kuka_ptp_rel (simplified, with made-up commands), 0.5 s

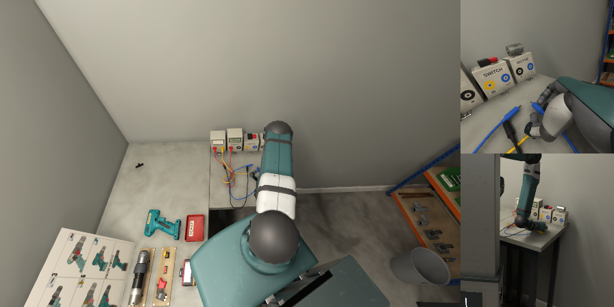R joints 39 87 108 -76 66, 462 -279 1, 79 6 -60, 7 -100 -1, 13, tips 18 28 106, 17 67 108, 7 44 74. Torso joints 886. Base. Camera 5 139 950, 53 -28 -80, -47 -88 0

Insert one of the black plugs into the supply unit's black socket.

PTP_REL {A1 0.21, A2 -1.37, A3 -0.24, A4 3.21, A5 -5.31}
GRIP(3.8)
SET_thumb({thumb_x 0.0, thumb_y 5.8, thumb_z -1.0})
SET_index({index_x 0.8, index_y -7.6, index_z 0.5})
SET_middle({middle_x -0.3, middle_y -1.5, middle_z -0.6})
